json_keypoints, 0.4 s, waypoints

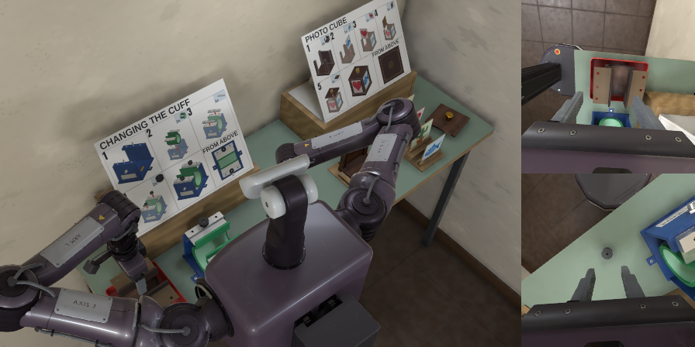R 339 -256 127, 0 0 -100, 46 89 0, 42. L 376 196 262, 0 0 -100, 100 5 0, 80. Base. Camera -400 411 1572, 50 -39 -77, -59 -80 2
{"right": {"points": [339.2, -256.0, 246.8, 325.3, -283.1, 126.7, 353.7, -228.2, 126.9]}, "left": {"points": [376.5, 196.3, 382.0, 426.4, 198.7, 262.0, 326.6, 194.0, 262.0]}, "base": [0.0, 0.0, 0.000]}

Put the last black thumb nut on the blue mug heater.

{"right": {"points": [338.1, -256.9, 168.0, 339.0, -287.9, 48.0, 337.3, -226.2, 47.9]}, "left": {"points": [377.3, 197.1, 381.6, 427.1, 199.4, 261.5, 327.3, 194.7, 261.6]}, "base": [0.1, -0.1, 0.000]}
